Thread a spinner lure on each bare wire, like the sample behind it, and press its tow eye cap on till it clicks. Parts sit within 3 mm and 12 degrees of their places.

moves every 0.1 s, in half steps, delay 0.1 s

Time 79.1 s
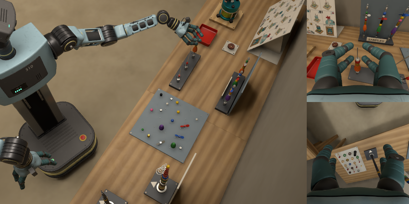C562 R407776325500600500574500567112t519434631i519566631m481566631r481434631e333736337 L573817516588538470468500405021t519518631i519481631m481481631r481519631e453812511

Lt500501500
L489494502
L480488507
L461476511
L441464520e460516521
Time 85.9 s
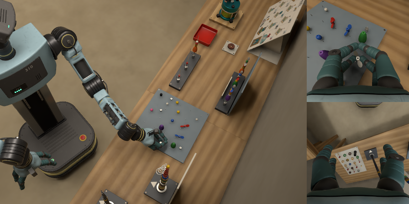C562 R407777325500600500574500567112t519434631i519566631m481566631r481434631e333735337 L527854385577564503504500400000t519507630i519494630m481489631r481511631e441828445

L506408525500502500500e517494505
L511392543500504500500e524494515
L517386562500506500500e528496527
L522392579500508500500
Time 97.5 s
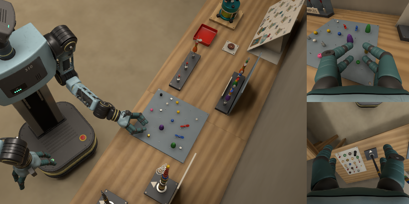C562 R407776325500600500574500567112t519434631i519566631m481566631r481434631e333735337 L503851403591537480479500402020t519518632i519482631m481481631r481519631e400840468

L500518502
L500524502
L500524502
L498518502
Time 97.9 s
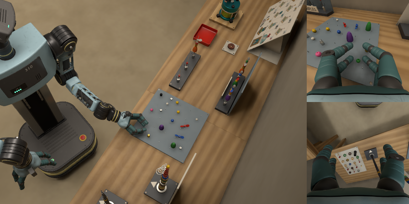C562 R407776325500600500574500567112t519434631i519566631m481566631r481434631e333735337 L503854403591537480479500402020t519518632i519482631m481481631r481519631e400840469

hold
L498504502
hold
hold
hold
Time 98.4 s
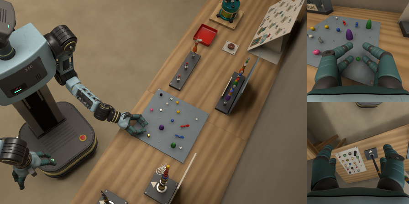C562 R407776325500600500574500567112t519434631i519566631m481566631r481434631e333735337 L503856403591537480479500402020t519518632i519482631m481481631r481519631e400840469

hold
Lt500494500i500505500m500505500r500495500
hold
Lt500494500i500505500m500505500r500495500
Lt500494500i500505500m500505500r500495500
Lt500494500i500505500m500506500r500495500
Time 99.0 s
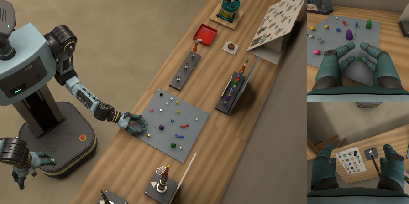C562 R407776325500600500574500567112t519434631i519566631m481566631r481434631e333736337 L503856403591537480479500402009t519512632i519486631m481485631r481515631e400840469

Lt500494500i500505500m500506500r500495500
Lt500495500i500505500m500506500r500495500
Li500505500m500502499r500499500
L502496500t500497498i500504498m500506497r500495498
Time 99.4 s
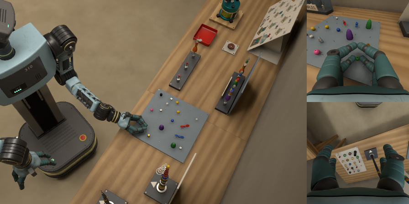C562 R407776325500600500574500567112t519434631i519566631m481566631r481434631e333736337 L503855403591537480479500402000t519505632i519492632m481487633r481511632e400840469

L502486500t500496497i500505497m500508496r500494497
L503468507m500508497r500494497
L507448520e510502510
L516432544t500497499e518504524
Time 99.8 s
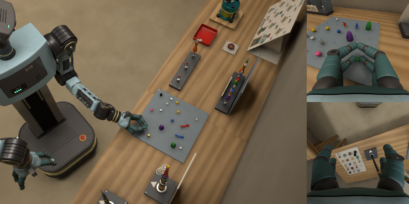C562 R407777325500600500574500567112t519434631i519566631m481566631r481434631e333736337 L503853403591537480479500402000t519505631i519492631m481488631r481511631e400840468

L529424572e529506542
L542424593500502500500e536504557
L550426607500504500500i500504499e544500569
L555432612e549496576
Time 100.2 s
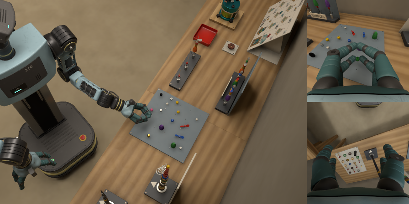C562 R407776325500600500574500567112t519434631i519566631m481566631r481434631e333736337 L509841415590538480478500402000t519505631i519492631m481488631r481511631e403841475

L556438616500504500500t500498499i500504498e552490581
L558442618i500504498e552484583
L556444618500504498500e548478584
L556444618e543472585
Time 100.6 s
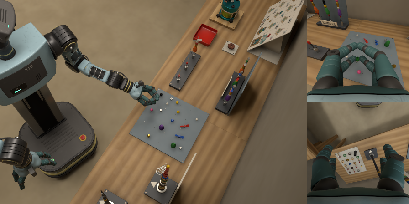C562 R407776325500600500574500567112t519434631i519566631m481566631r481434631e333735337 L520830437590538477475500403000t519505631i519492631m481488631r481511631e414838492

L553446620500504498500e539466584
L553448622e536460582
L553452622500502500500e531456577
L553452622500502500500e527452572
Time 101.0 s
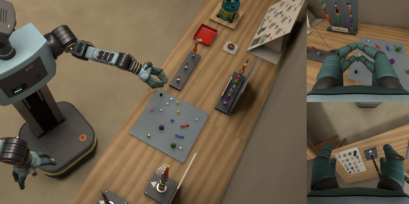C562 R407776325500600500574500567112t519434631i519566631m481566631r481434631e333736337 L528822454589538475473500404000t519505631i519492631m481488631r481511631e419834503

L555454622500504500500e527450566
L555454622e525448562
L557454620
L557456620500502498500
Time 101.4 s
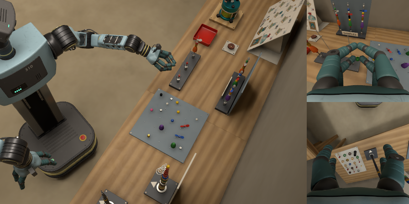C562 R407776325500600500574500567112t519434631i519566631m481566631r481434631e333736337 L537815475588538473471500404000t519505631i519492631m481488631r481511631e423825515

L560456619
L562460619500504498500i500503499
L566460618
L570464617500502500500e555448522
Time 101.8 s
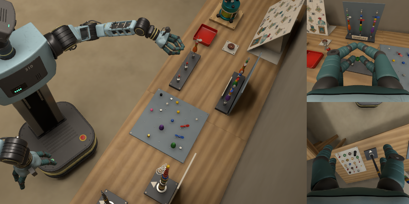C562 R407776325500600500574500567112t519434631i519566631m481566631r481434631e333735337 L548808495588538471469500405000t519505631i519492631m481488631r481511631e429817522

L575468611500502500500i500503498e565446514
L574474597e568446504
L569480578e566452496
L555486555
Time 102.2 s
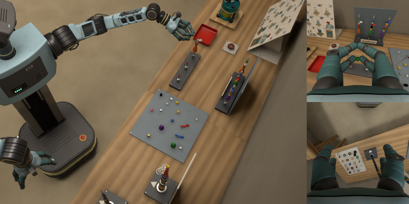C562 R407776325500600500574500567112t519434631i519566631m481566631r481434631e333736337 L561803513587538469467500406000t519505631i519492630m481488631r481511631e439808525

L537492533
L519496518
L507500507
hold
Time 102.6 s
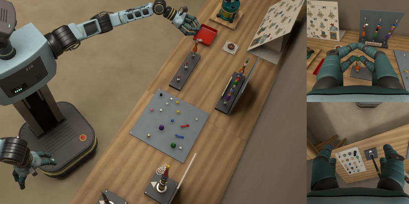C562 R407776325500600500574500567112t519434631i519566631m481566631r481434631e333736337 L568802519588538470467500405000t519505631i519492630m481488631r481511631e447803524

hold
hold
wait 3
L494498497
hold
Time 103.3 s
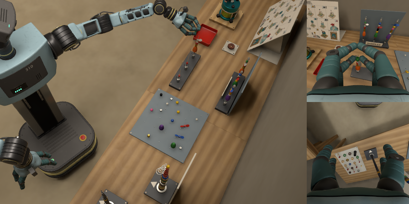C562 R407776325500600500574500567112t519434631i519566631m481566631r481434631e333736337 L568802519588538470468500405000t519505631i519492630m481488631r481511631e447803524

hold
hold
hold
L507498497
L516498493
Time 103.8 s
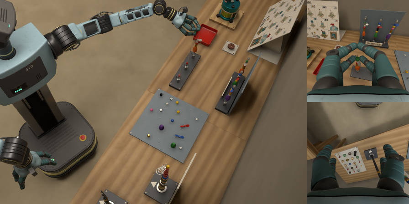C562 R407776325500600500574500567112t519434631i519566631m481566631r481434631e333736337 L568802518588538470468500405000t519505631i519492630m481488631r481511631e447803524

L522500490
L522500492
L518502493
L511502496
